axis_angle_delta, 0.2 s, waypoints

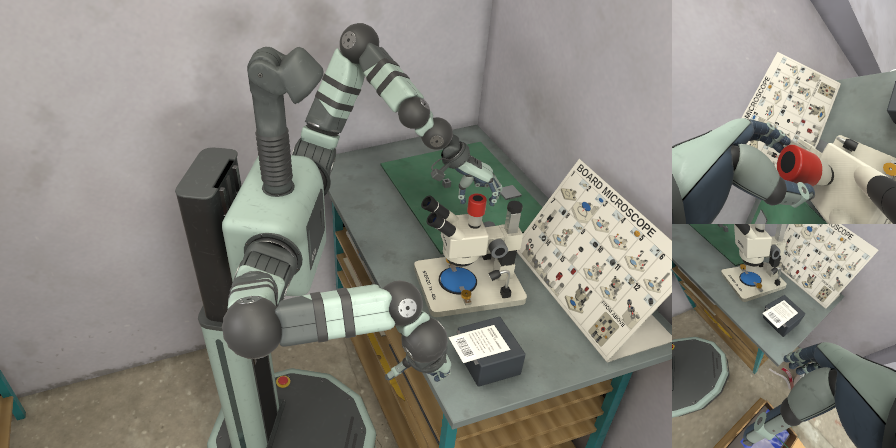R 379 -307 253, -48 5 -88, 71 60 -35, 81, tips 13 -10 103, 18 89 104, 3 90 105, -11 90 102. L 475 186 285, 6 1 -100, -99 -8 -6, 53, tips 12 -6 105, 20 -72 105, 5 -72 105, -8 -34 55. Base. Camera 426 -1034 1209, -18 75 -64, 98 21 -4

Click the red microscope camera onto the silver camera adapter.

right position: 0.0 0.0 0.0; rotation: -0.19 -0.37 -0.91 0.6; thumb: 0.0 0.0 0.0; index: 0.0 0.0 0.0; middle: 0.0 0.0 0.0; ring: 0.0 0.0 0.0
left position: -0.1 -0.1 1.8; rotation: -0.06 1.00 -0.04 0.7; gripper: 5.3; thumb: 0.0 0.0 0.0; index: 0.0 0.0 0.0; middle: 0.1 0.0 0.0; ring: 0.0 0.0 0.0
base: 0.0 0.0 0.0
